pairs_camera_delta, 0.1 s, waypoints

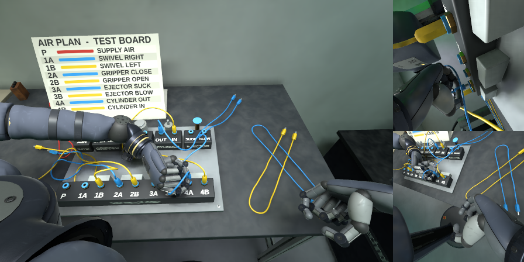R 209 174 343, -64 77 6, -23 -26 94, 13, tips 17 27 107, 18 67 107, 6 43 75, -10 40 66, -21 39 59. L -13 119 493, 95 18 27, -4 -76 65, 1, tips 17 -35 106, 18 -56 109, 6 -45 62, -10 -43 56, -22 -42 50. Base. Head 26 49. Camera 527, 0 -66 -75

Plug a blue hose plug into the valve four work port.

R: position x=+0 y=+1 z=+0 grip=-1 thumb thumb_x=+0 thumb_y=+0 thumb_z=+0 middle middle_x=+0 middle_y=+0 middle_z=-1 ring ring_x=+0 ring_y=+0 ring_z=-1 little little_x=+1 little_y=+0 little_z=+1 | L: position x=-2 y=+5 z=+6 rotation rx=+0.0 ry=-2.6 rz=+2.3 grip=-1 thumb thumb_x=+2 thumb_y=-16 thumb_z=-9 index index_x=+3 index_y=+16 index_z=-11 middle middle_x=+0 middle_y=+0 middle_z=+0 ring ring_x=+0 ring_y=-1 ring_z=-1 little little_x=+1 little_y=+1 little_z=+2 | base forward=+0 left=+0 turn_left=+0.0 | head pan=-0.6 tilt=+0.0
